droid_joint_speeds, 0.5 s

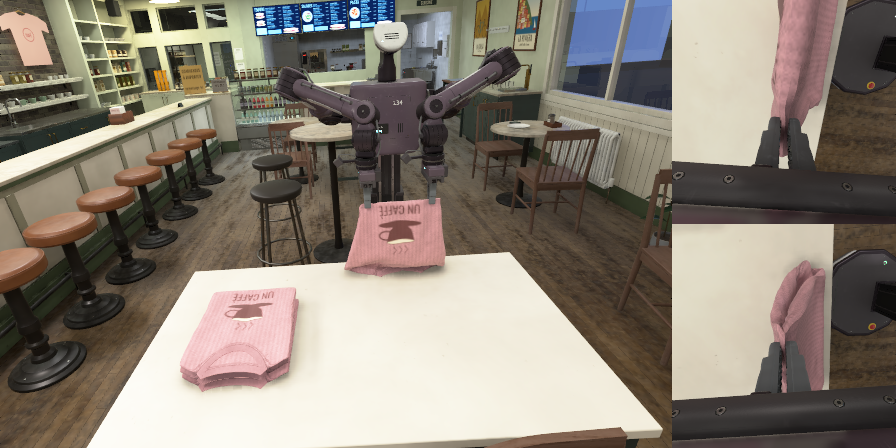R joints 118 23 -119 100 -69 22 71, 484 -96 287, 0 0 -100, -100 -6 0, 5. L joints 122 26 -123 105 -66 22 -100, 471 111 288, 0 0 -100, -100 -6 0, 7. Torso joints 832. Base. Camera 1638 -106 752, -91 -8 -42, -5 100 -7

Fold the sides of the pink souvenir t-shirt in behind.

[0.03, 0.01, 0.02, 0.01, -0.02, 0.01, 0.00, 0.99, 0.03, 0.00, 0.02, 0.00, -0.03, 0.03, 0.01, 0.93, 0.000, 0.000, 0.000, 0.000]
